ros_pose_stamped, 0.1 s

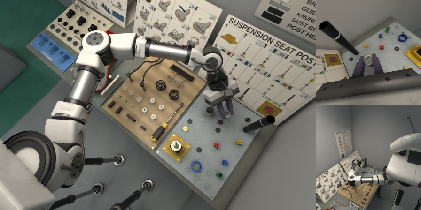R 677 -292 145, -29 -64 -71, -91 42 -1, 22. Base. Camera 423 -232 790, 19 26 -95, 60 -80 -9
pose: {position: {x: 0.6772, y: -0.2919, z: 0.1445}, orientation: {x: 0.498, y: -0.779, z: 0.208, w: 0.318}}
gripper: {position: 0.0221}
base: {forward: 0.0000, left: 0.0000, turn_left: 0.000}

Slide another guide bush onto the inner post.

pose: {position: {x: 0.6453, y: -0.2716, z: 0.1895}, orientation: {x: 0.464, y: -0.799, z: 0.194, w: 0.330}}
gripper: {position: 0.0003}
base: {forward: 0.0001, left: 0.0000, turn_left: 0.000}
